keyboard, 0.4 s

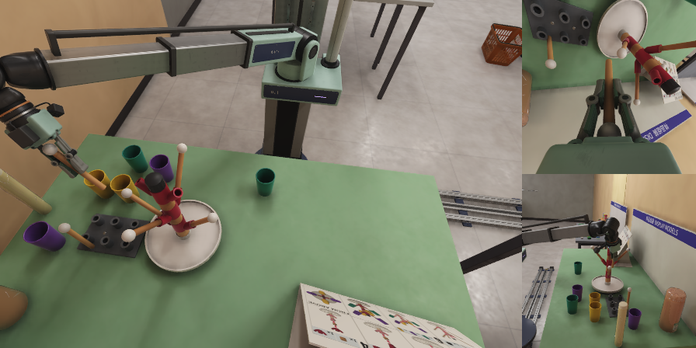R -424 495 359, 43 85 -30, 90 -36 26, 13. Base. Camera 815, 2 82 58, 100 -2 0

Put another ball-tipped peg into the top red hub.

> d54 r50 s4 e6 l11 x13
